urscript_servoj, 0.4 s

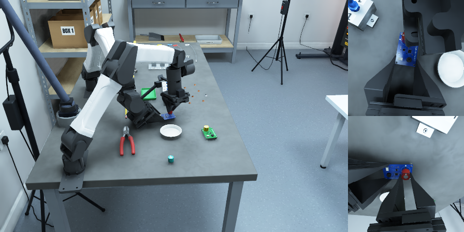R joints 36 44 62 75 97 99, 418 -10 38, 6 -10 -99, 89 46 1, 18. L joints 64 35 98 38 126 -106, 373 -28 16, 59 15 -80, 23 -97 -1, 44. Camera 282 -1070 667, 12 84 -53, 99 -13 1
servoj([0.6297, 0.7660, 1.0800, 1.3032, 1.6847, 1.7235]) # right
rq_move(193) # right
servoj([1.1112, 0.6078, 1.7169, 0.6547, 2.2032, -1.8493]) # left
rq_move(105) # left

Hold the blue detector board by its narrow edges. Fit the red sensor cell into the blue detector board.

servoj([0.6299, 0.7629, 1.0964, 1.2880, 1.6868, 1.7236]) # right
rq_move(227) # right
rq_move(116) # left
